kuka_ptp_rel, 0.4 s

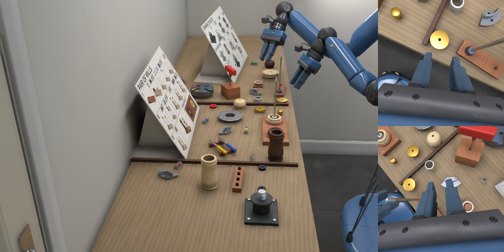R joints 7 31 99 39 -109 130, 627 -146 977, 28 56 -78, 89 -45 0, 20. L joints -47 21 103 -32 -109 -125, 493 -68 897, 48 21 -85, 38 -92 -1, 34. Torso joints 604. Base. Camera 461 1769 1614, 23 -86 -45, -97 -24 -4

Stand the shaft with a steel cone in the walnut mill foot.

R: PTP_REL {A1 8.41, A2 0.60, A3 -5.49, A4 6.56, A5 0.36, A6 -9.27}
L: PTP_REL {A1 -1.10, A2 7.70, A3 -10.95, A4 2.69, A5 3.56, A6 -0.41}
